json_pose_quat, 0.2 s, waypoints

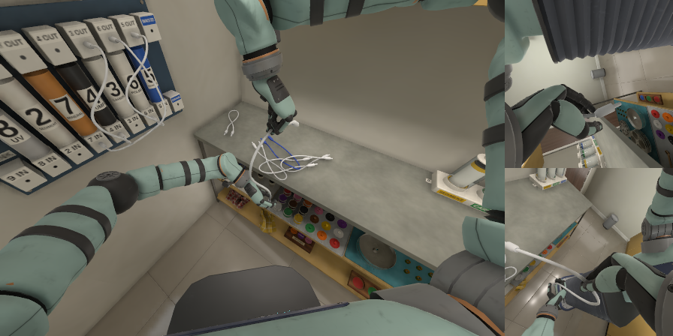R 379 -95 1266, 25 14 -96, -75 -60 -28, 0, tips 11 38 105, 14 44 106, 5 38 53. L 378 -119 959, 12 -76 -64, 98 20 -6, 19, tips 13 -24 104, 18 -55 106, 3 -55 105. Base. Head -8 48. Camera 85 -11 1491, 64 -9 -76, -14 -99 0
{"right": {"position": [0.379, -0.095, 1.266], "rotation": [0.118, -0.891, 0.430, -0.086], "gripper": 0.000, "thumb": [0.011, 0.038, 0.105], "index": [0.014, 0.044, 0.106], "middle": [0.005, 0.038, 0.053]}, "left": {"position": [0.378, -0.119, 0.959], "rotation": [0.309, 0.562, 0.711, -0.288], "gripper": 0.019, "thumb": [0.013, -0.024, 0.104], "index": [0.018, -0.055, 0.106], "middle": [0.003, -0.055, 0.105]}, "base": [0.000, 0.000, 0.000], "head": [-0.140, 0.838]}

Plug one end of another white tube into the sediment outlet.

{"right": {"position": [0.379, -0.094, 1.266], "rotation": [0.119, -0.893, 0.426, -0.084], "thumb": [0.017, 0.068, 0.090], "index": [0.020, 0.015, 0.090]}, "left": {"position": [0.378, -0.117, 0.959], "rotation": [0.309, 0.566, 0.708, -0.289], "gripper": 0.004, "thumb": [0.012, -0.030, 0.104], "index": [0.018, -0.044, 0.105], "middle": [0.003, -0.046, 0.105]}, "head": [-0.122, 0.823]}
